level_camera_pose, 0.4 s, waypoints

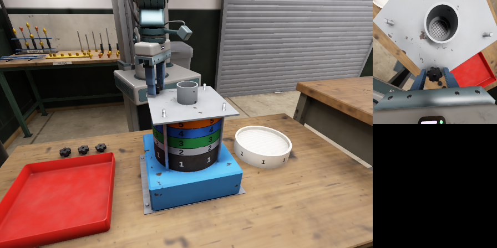R -83 190 537, -1 100 0, -33 -1 -94, 45. Base. Camera 461, 0 50 87, 100 -1 0
R479547384499600500467499406045 B500500500

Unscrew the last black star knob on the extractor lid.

R479547384499600500404499472045 B500500501
